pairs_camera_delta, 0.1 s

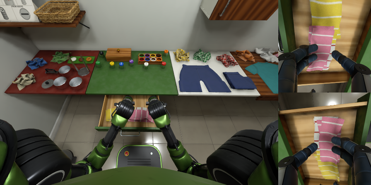R 88 117 759, 0 41 91, 0 91 -41, 29, tips 0 -24 145, 12 23 146, -12 22 147. L -70 116 759, 0 41 91, 0 -91 41, 30, tips 0 24 146, 12 -23 147, -12 -23 146. Base. Head 0 57. Camera 1565, 0 -54 -84

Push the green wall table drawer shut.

R: position x=+0 y=+9 z=-5 rotation rx=+2.2 ry=+0.4 rz=-0.3 grip=-8 thumb thumb_x=+0 thumb_y=+4 thumb_z=+0 index index_x=+0 index_y=-4 index_z=+0 middle middle_x=+0 middle_y=-5 middle_z=+0 | L: position x=-5 y=-4 z=-2 rotation rx=+0.2 ry=-0.4 rz=-0.6 grip=+1 thumb thumb_x=+0 thumb_y=+1 thumb_z=+0 index index_x=+0 index_y=+0 index_z=+0 middle middle_x=+0 middle_y=+0 middle_z=+0 | base forward=+0 left=+0 turn_left=+0.0
